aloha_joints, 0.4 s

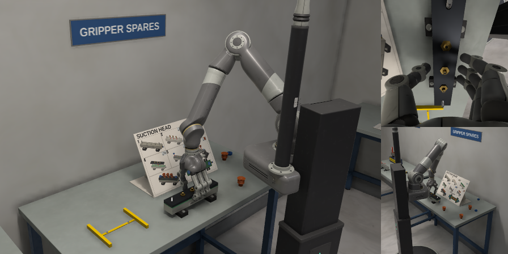R joints -12 45 42 129 -70 37 -104, 309 301 922, -4 -2 -100, -96 -27 4, 66, tips 0 -46 176, 30 44 178, 0 43 178, -30 44 178. Torso joints 888. Base. Camera -958 1033 1799, 81 -46 -37, -48 -88 3
[-0.211, 0.786, 0.725, 2.244, -1.214, 0.649, -1.814, 0.43, 0.000, -0.046, 0.176, 0.030, 0.044, 0.178, 0.000, 0.043, 0.178, -0.030, 0.044, 0.178, 0.888, 0.000, 0.000, 0.000]

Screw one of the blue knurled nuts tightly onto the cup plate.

[-0.015, 0.640, 0.917, 2.252, -1.011, 0.792, -2.036, 0.33, 0.000, -0.033, 0.174, 0.030, 0.035, 0.177, 0.000, 0.035, 0.177, -0.030, 0.036, 0.177, 0.888, 0.000, 0.000, 0.000]
